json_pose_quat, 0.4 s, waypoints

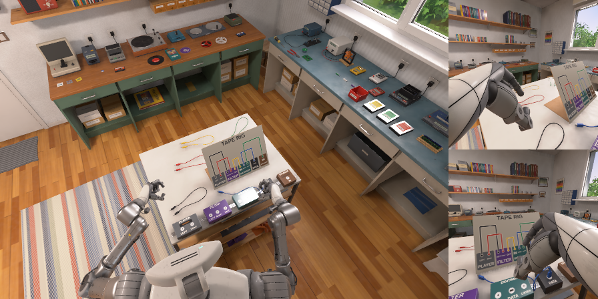R 561 -251 253, 39 59 -70, 91 -16 38, 14, tips 16 30 122, 18 72 124, 7 47 80, -11 44 71. L 560 252 251, 39 -60 -70, -92 -15 -37, 14, tips 16 -29 122, 18 -72 124, 7 -47 80, -11 -44 71. Base. Camera -57 -92 1408, 61 2 -79, 1 -100 -2
{"right": {"position": [0.561, -0.251, 0.253], "rotation": [0.082, -0.662, -0.644, -0.376], "gripper": 0.014, "thumb": [0.016, 0.030, 0.122], "index": [0.018, 0.072, 0.124], "middle": [0.007, 0.047, 0.080], "ring": [-0.011, 0.044, 0.071]}, "left": {"position": [0.560, 0.252, 0.251], "rotation": [0.086, 0.661, -0.644, 0.375], "gripper": 0.014, "thumb": [0.016, -0.029, 0.122], "index": [0.018, -0.072, 0.124], "middle": [0.007, -0.047, 0.080], "ring": [-0.011, -0.044, 0.071]}, "base": [0.000, 0.000, 0.000]}

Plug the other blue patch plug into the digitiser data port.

{"right": {"position": [0.562, -0.251, 0.252], "thumb": [0.017, 0.030, 0.122], "middle": [0.006, 0.047, 0.080], "ring": [-0.011, 0.044, 0.072]}, "left": {"position": [0.561, 0.252, 0.251], "middle": [0.007, -0.048, 0.081]}, "base": [-0.003, 0.120, -0.187]}
